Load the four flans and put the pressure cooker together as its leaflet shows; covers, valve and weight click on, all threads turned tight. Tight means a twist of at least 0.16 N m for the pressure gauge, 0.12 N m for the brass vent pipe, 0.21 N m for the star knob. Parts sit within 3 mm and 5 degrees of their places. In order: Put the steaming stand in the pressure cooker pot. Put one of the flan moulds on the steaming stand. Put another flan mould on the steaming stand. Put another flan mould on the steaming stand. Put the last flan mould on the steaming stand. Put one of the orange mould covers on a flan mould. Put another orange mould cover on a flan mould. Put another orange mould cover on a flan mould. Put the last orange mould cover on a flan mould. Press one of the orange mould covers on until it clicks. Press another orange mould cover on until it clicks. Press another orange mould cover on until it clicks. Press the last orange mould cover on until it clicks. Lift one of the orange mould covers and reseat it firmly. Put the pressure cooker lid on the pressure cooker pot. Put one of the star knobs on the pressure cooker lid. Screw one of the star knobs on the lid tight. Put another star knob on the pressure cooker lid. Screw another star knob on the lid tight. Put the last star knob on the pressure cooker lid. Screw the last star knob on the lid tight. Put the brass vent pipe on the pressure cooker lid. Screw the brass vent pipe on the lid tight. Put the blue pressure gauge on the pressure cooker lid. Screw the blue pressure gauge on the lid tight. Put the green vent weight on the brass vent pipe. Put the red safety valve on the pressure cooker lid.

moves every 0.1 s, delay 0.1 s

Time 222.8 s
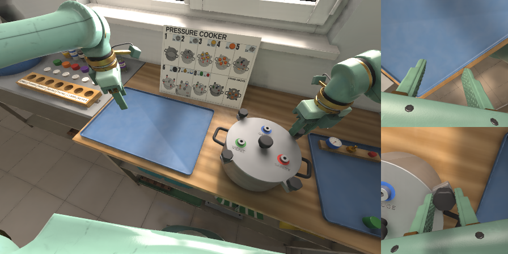C553 R588601320501600501600499499032e629545260 L444589341500600500531500405056e387533297 E508554

R500500500499557501500
R500500500500557501500e500506498
R500500500500556501500
R500500500500556501500
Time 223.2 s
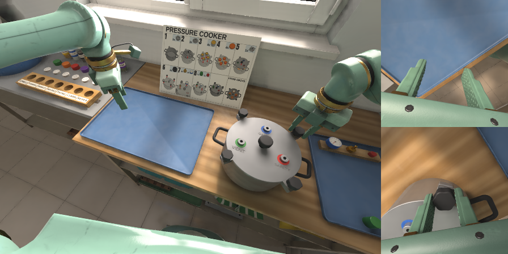C553 R588601320501600500564500423032e628548260 L444589341500600500531500405056e387533296 E508554

R500500500500557501500
R501500500499557501500
R501500500499557501500
R501500499499557500500
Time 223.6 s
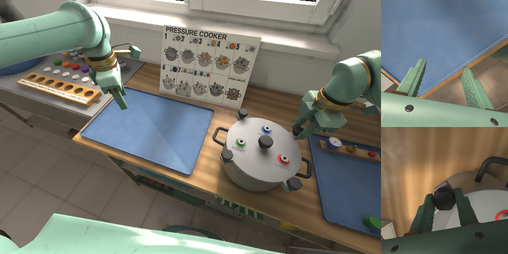C553 R588601320500600500485500401032e628552259 L444589341500600500531500405056e387533296 E508554

R501500499499557500500
R501500499499553501500
R501500499499533501500
R501500499499512501500
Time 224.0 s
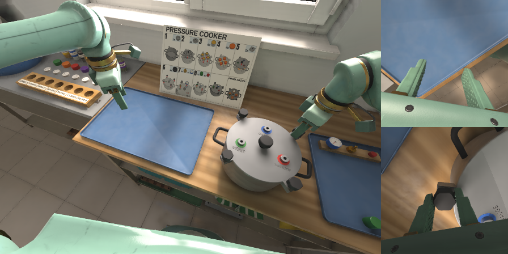C553 R588601320501600501416501445032e627557259 L444589341500600500531500405056e387533296 E508554

hold
hold
R501500499499501501514
hold
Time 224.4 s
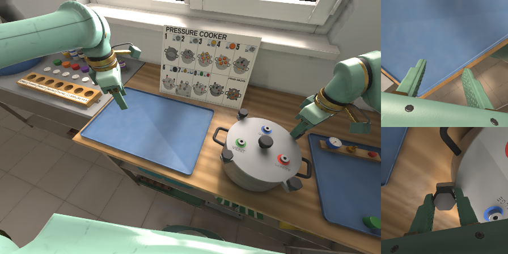C553 R588601320501600501411501454032e626557259 L444589341500600500531500405056e387533296 E508554

hold
hold
R499491499
R499477500500499500500
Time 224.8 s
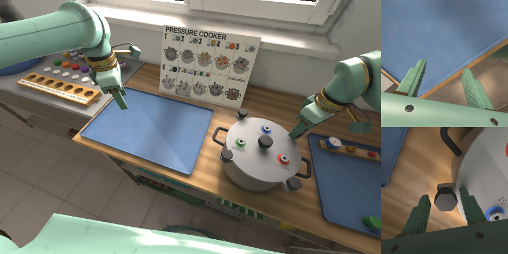C553 R588601320500600500411500454046e626557259 L444589341500600500531500405056e387533296 E508554

R505471500500490500500
R513477499500476500500
R524487499500462500500
R534497499501452500500
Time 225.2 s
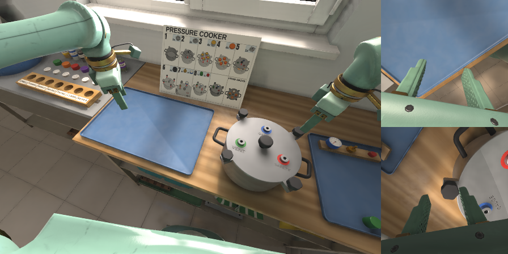C553 R592591320500600500425500434046e628551259 L444589341500600500531500405056e387533296 E508554

R540502498501447500500
R542505498501445499500
R541508498501445499500
R541510498501444500500
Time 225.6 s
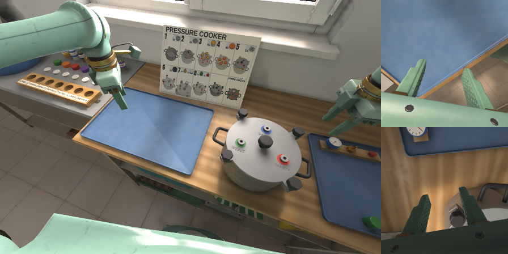C553 R609592319500600500494500400046e632545252 L444589341500600500531500405056e387533296 E508554

R541510499501444500500
R541510499501445499500
R540512498501444499500
R540512498502444499500
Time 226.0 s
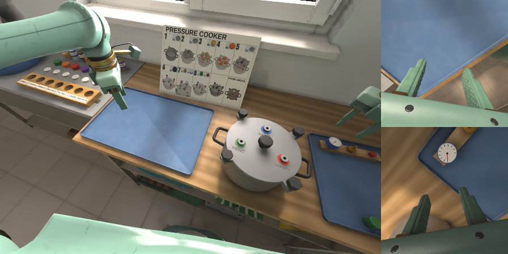C553 R627597319499600499570500429046e634542247 L444589341500600500531500405056e387533296 E508554

R540513499502444499500
R539515499501444499500
R537518499501445499500
R535521499501446499500
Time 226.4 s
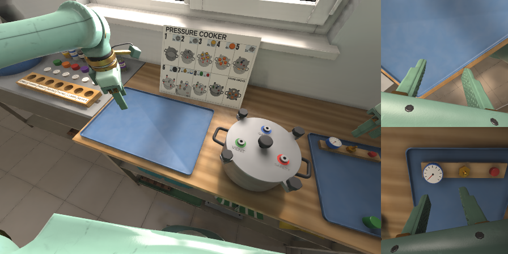C553 R644603318499600500600501505046e634542247 L444589341500600500531500405056e387533296 E508554

R526522499501453499500
R514520499501464499500
R505514500501477499500
hold
